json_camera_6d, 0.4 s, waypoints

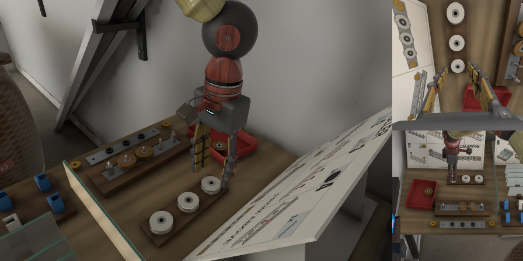R 36 83 513, -5 83 56, -71 -42 56, 57. Camera 418, 5 -83 -56
{"arm": {"position": [0.036, 0.083, 0.513], "rotation": [-0.703, 0.371, -0.607, -0.710, -0.424, 0.563], "gripper": 0.057}}

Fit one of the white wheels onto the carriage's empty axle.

{"arm": {"position": [0.035, 0.108, 0.531], "rotation": [-0.703, 0.367, -0.609, -0.709, -0.425, 0.563], "gripper": 0.057}}
